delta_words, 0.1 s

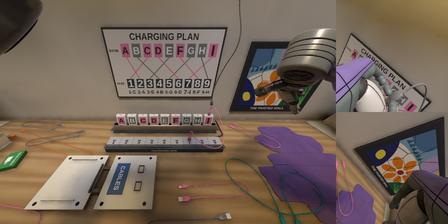R 386 188 326, 60 80 -8, 27 -11 96, 14, tips 15 27 124, 15 67 126, 6 44 74, -10 40 66. L 119 -91 358, 61 42 67, 74 0 -67, 4, tips 19 -33 107, 18 -59 107, 7 -45 63, -10 -43 56. Base. Head 0 33. Camera 441, 0 54 84, 100 0 0

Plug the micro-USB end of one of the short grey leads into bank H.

R right 1 tipaway 0 open 1t500500500i501500500m500500500r500500500 L right 1 away 1 close 4t501493498i502509495m500500500r500500500 B500506501
